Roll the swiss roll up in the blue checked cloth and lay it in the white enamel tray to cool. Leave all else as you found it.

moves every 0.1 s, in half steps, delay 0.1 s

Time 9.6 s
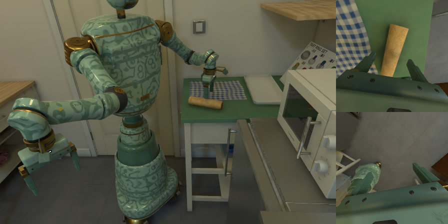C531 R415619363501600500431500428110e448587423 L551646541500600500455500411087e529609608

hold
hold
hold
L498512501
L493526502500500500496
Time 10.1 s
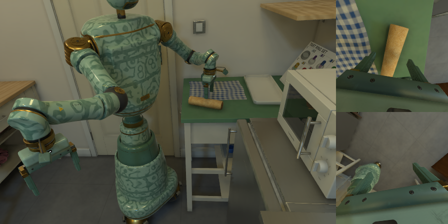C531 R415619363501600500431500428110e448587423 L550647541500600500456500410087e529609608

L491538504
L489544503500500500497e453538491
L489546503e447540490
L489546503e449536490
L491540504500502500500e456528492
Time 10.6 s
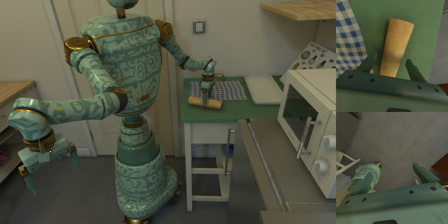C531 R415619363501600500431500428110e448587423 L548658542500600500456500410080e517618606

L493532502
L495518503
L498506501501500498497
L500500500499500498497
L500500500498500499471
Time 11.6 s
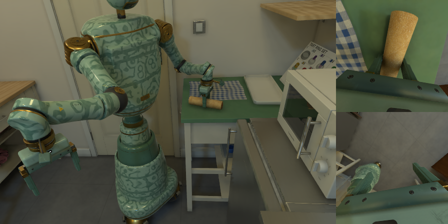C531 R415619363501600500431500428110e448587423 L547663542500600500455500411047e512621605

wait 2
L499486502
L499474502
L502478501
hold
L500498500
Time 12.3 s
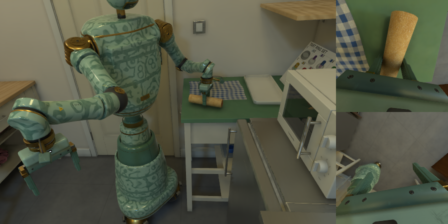C531 R415619363501600500431500428110e448587423 L547659542500600500455500411047e515619606

hold
L499490502
L499478502
L500468506500494500500
L501466513500488500500
L502474523500478500500e508478523
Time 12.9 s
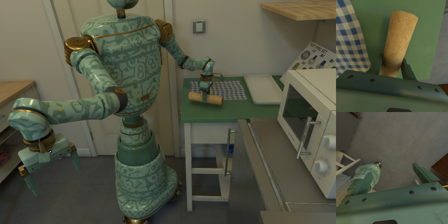C531 R415619363501600500431500428110e448587423 L547654544500600500458500409047e519615609

L502484532500470500500e493484525
L502492538500464500500e484486529
L504494538500464500500e482484528
L504494538502464501500e482484528
L504494540502462501500e479486525
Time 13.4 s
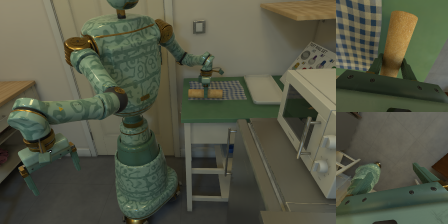C531 R415619363501600500431500428110e448587423 L548651553500600500488500401047e515611616

L502496540502462501500
L502496540500462500500
L502494538500464500500
L502494538500464500500
L504494538502464501500e476492518
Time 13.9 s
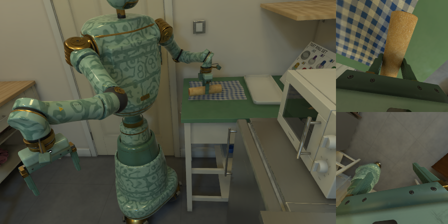C531 R415619363501600500431500428110e448587423 L549650563500600499522499402047e509608623

L504496538502462501500e475494516
L502496538502462501500e475494514
L502498540502464501500
L502500540500464500500
L504504540501462498500
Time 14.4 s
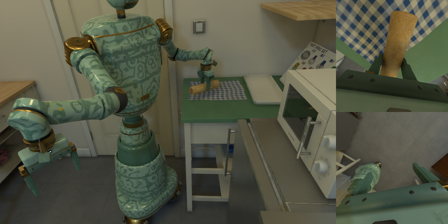C531 R415619363501600500431500428110e448587423 L550650573500600500553500415047e501606626

L504506538502462499500
L504506538502464501500e474502503
L502504538500464500500
L502506540500462500500
L502506540500462500500
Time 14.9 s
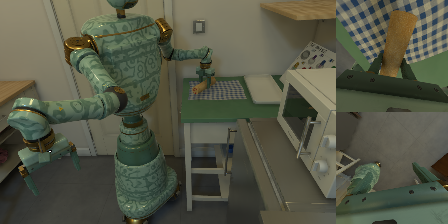C531 R415619363501600500431500428110e448587423 L550652582500600500577500436047e495607627

L504506538500464500500
L504506538502464501500e479502501
L504504538502464501500e480504499
L502504538500462500500
L502506538500462500500
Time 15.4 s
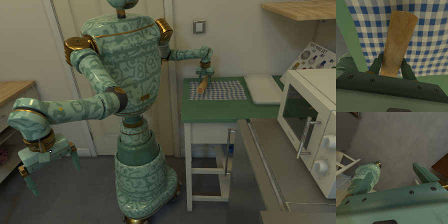C531 R415619363501600500431500428110e448587423 L551654593500600499595500468047e488607627

L501510534502468501500
L503514528502474501500
L501522519500482500500
L499530510e485524479
L499530502501498498500
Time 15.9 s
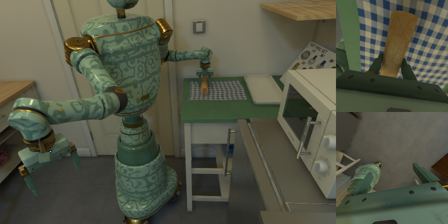C531 R415619363501600500431500428110e448587423 L552659600499600500599501488047e484609625

L500522500
L498512499
L498504499500500500500
hold
hold
L500498500500500500527
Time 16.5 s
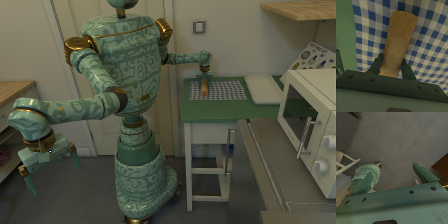C531 R415619363501600500431500428110e448587423 L552662599500600500599500488047e483612623

hold
L500500500
hold
L500492500
L500470500
L498450501
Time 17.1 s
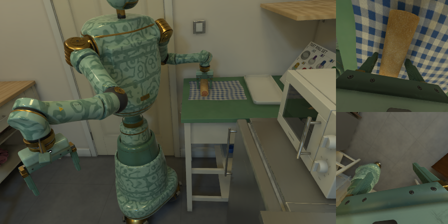C531 R415619363501600500431500428110e448587423 L552661599500600500599500489074e484610625

L491436502e510460534
L478438504500500500480e494462529
L453458506e462472519
L433486509499500502477e433486503
L429510510e424504484
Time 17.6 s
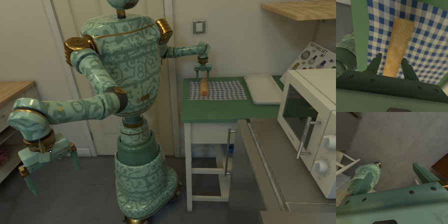C531 R415619363501600500431500428110e448587423 L545648600501600500599499488043e477603630

L444528508
L468548502
L487556501
L496552501499500502500
L498538501e493526473
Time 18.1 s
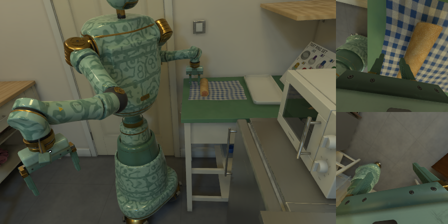C531 R415619363501600500431500428110e448587423 L535658601499600500599501488042e466609622

L498520499
hold
hold
hold
L499500502
L500504500
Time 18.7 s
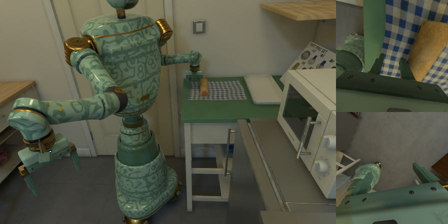C531 R415619363501600500431500428110e448587422 L535662601499600500599501488042e465611620

L500510500
L500512500
L500512500
L498512499
L498512499
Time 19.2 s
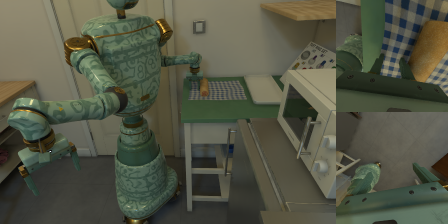C531 R415619363501600500431500428110e448587422 L535665601499600500599501489042e465613618

L500500500
hold
hold
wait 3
L498502501
L499504502500500500496
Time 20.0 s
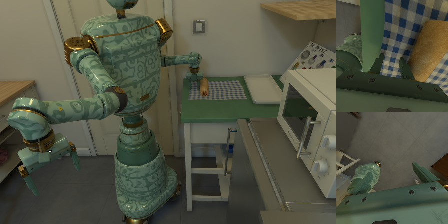C531 R415619363501600500431500428110e448587422 L535665601499600500599501488042e465613618

L502504501
L506504500500500500496
L511504499
L513504499500500500496
L515504500
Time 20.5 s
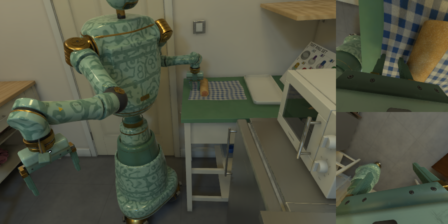C531 R414619363501600500431500428110e448587423 L536665601500600500599500488031e467613619

L515504500501500498496
L517502498
L517502498500500500496
L515502498
L508500500500500500496
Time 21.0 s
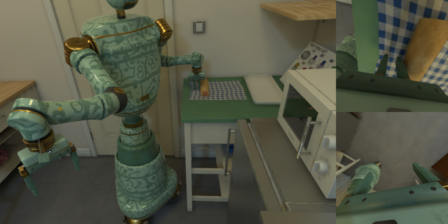C531 R414619363501600500431500428110e448587422 L540665601500600500599500488022e470613619

hold
L500500500501500498496
hold
L500500500500500500496
hold
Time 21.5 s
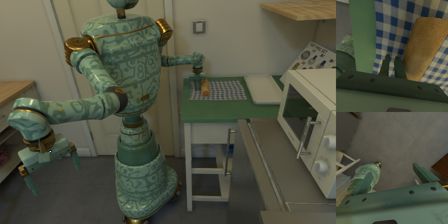C531 R415619363501600500431500428110e448587422 L540665601500600500599500488010e470613619

L500500500500500500497
hold
L499500502500500500497
hold
hold
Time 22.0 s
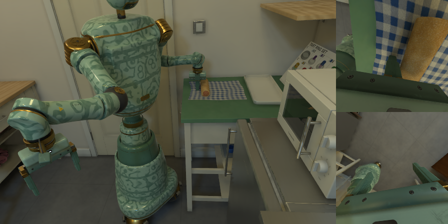C531 R415619363501600500431500428110e448587422 L540665601500600500599500488000e470613619

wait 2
L500490500
L498480499500500500512
L494478500e496492507
L489484501498500499515
L485492502
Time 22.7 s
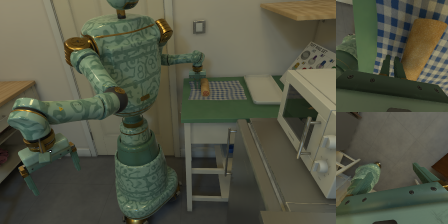C531 R415619363501600500431500428110e448587422 L540661601500600500599500488025e469612621

L484498504500500500506
L487508503499500502500
L491514502
L496510501499500502500
hold
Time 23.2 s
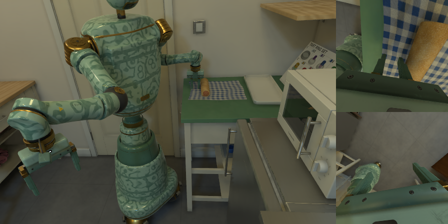C531 R415619363501600500431500428110e448587422 L536663601499600499599500489033e466612620

hold
L500500500
L500504500
L500510500
L498512499
L498512499
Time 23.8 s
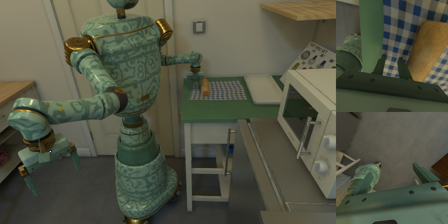C531 R415619363501600500431500428110e448587422 L536664601499600500599501488033e466612619

L500510500
L500500500
hold
hold
hold
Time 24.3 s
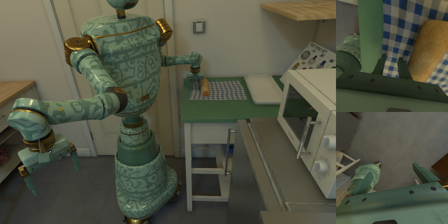C531 R415619363501600500431500428110e448587422 L536665601499600500599501488033e466613619

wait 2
L499502502
L499504502500500500496
L502504501
L506504500500500500496
L508504500500500500496
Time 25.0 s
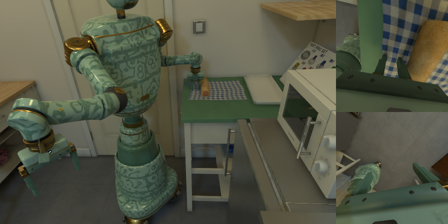C531 R414619363501600500431500428110e448587422 L537665601499600500599500488027e467613619

L511504499500500500496
L515504500500500500496
L515504500501500498496
L511504499501500498496
L506504500499500498496
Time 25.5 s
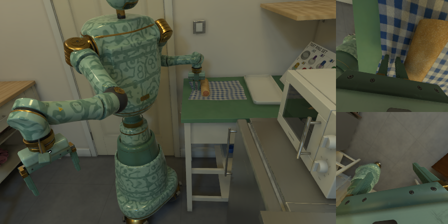C531 R414619363501600500431500428110e448587423 L539665601500600500599500488017e469613619

L504504499498500499496
L504504501500498500496
L502504501500498500496
L502504501501500498497
L502504501500500500497
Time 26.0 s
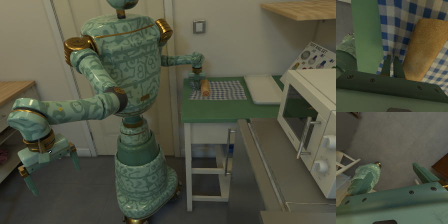C531 R414619363501600500431500428110e448587422 L539665601500600500599500489007e469613619

L502504501500500500500
L502504501498500499497
hold
hold
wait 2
L506484500501500498505
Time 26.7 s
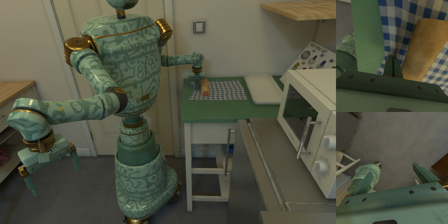C531 R414619363501600500431500428110e448587422 L539665601500600499599500489002e469613619

L513466497502502499500e518488517
L524452496e536480528
L532450496e551474534
L543454495e561472535
L549460495e567476528
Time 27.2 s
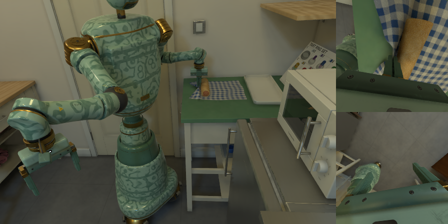C531 R415619363501600500431500428110e448587423 L545655600500600501599500488002e479608627

L555466494e569480521
L560474491e569482512
L564482492e569486504
L564490492e565492497
L562498494e558500491
